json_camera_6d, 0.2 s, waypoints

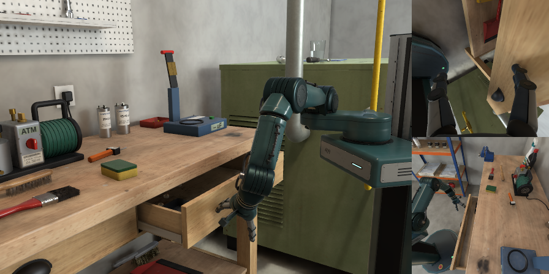R 83 239 1006, -16 61 78, -70 -62 34, 106, tips 0 -64 122, 10 58 125, -10 63 123. Camera 1203, -2 -97 -22
{"arm": {"position": [0.083, 0.239, 1.006], "rotation": [-0.691, 0.491, -0.531, -0.705, -0.621, 0.343], "gripper": 0.106, "thumb": [0.000, -0.064, 0.122], "index": [0.010, 0.058, 0.125], "middle": [-0.010, 0.063, 0.123]}}

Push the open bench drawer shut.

{"arm": {"position": [0.047, 0.237, 1.033], "rotation": [-0.695, 0.459, -0.554, -0.686, -0.653, 0.319], "gripper": 0.106, "thumb": [0.000, -0.063, 0.122], "index": [0.010, 0.071, 0.119], "middle": [-0.010, 0.064, 0.123]}}
